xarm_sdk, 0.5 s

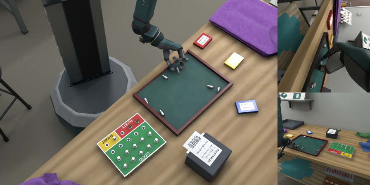R 452 306 21, 74 -6 -67, 9 100 1, 8, tips 15 30 124, 16 63 126, 6 43 75. Camera 1164 -145 1133, -50 19 -84, 38 93 -1
arm.set_servo_cartesian([452.0, 305.8, 21.4, 179.1, 48.1, 174.2])
arm.set_gripper_position(75)
arm.move_thumb(15.3, 29.7, 124.5)
arm.move_index(15.6, 63.0, 125.8)
arm.move_middle(6.4, 43.3, 74.5)

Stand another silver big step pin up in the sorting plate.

arm.set_servo_cartesian([451.4, 305.1, 17.6, 176.0, 53.9, 173.8])
arm.set_gripper_position(0)
arm.move_thumb(15.0, 35.3, 123.7)
arm.move_index(15.9, 55.2, 125.2)
arm.move_middle(6.4, 43.4, 74.7)
